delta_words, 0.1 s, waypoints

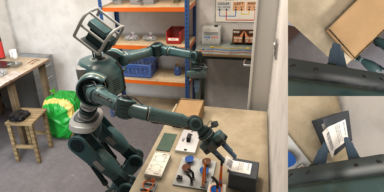R 309 831 1137, 66 71 -26, 65 -70 -28, 42. L 272 810 1808, -2 94 -34, -95 -12 -28, 0. Base. Camera 940, -2 42 91, 100 6 0

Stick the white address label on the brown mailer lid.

R right 4 down 5 near 2 tipnear 1 close 42 L right 1 down 2 near 1 tipaway 0 open 4 B500500500
